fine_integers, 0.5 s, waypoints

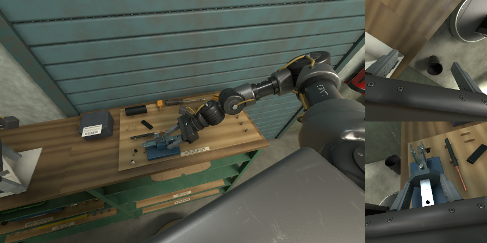R 449 -140 71, 19 80 -58, 97 -23 0, 56. L 469 303 191, 0 0 -100, -97 -23 0, 110. Base. Head -27 50. Camera 119 -35 595, 57 -29 -76, -45 -89 0
44897,-14000,7138,-18575,-14770,-9649,5589,46924,30287,19081,24577,-19505,14,11000,0,0,0,-4685,8708

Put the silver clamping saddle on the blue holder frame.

44817,-14400,7415,-18564,-14771,-9649,7089,46921,30301,19079,24580,-19509,23,11000,-3,0,4,-4683,8708
